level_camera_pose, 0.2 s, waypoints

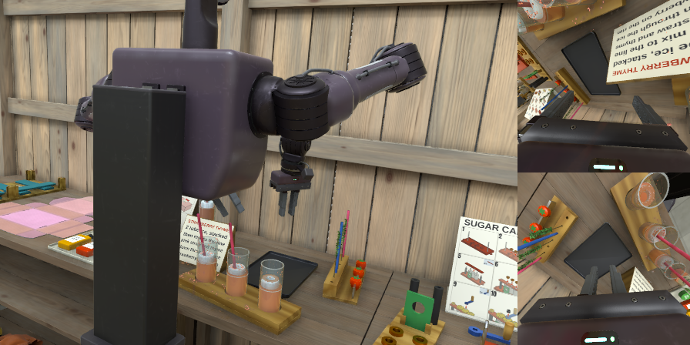R 106 327 1112, -3 99 12, -89 3 -46, 22. L -60 385 1263, 57 82 -7, -47 39 79, 110. Base. Camera 570, 1 19 98, 100 -7 0
R527582528497599512411503454022 L485596566557582493453539579110 B500500500

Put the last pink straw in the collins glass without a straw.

R537583536495598521408503462022
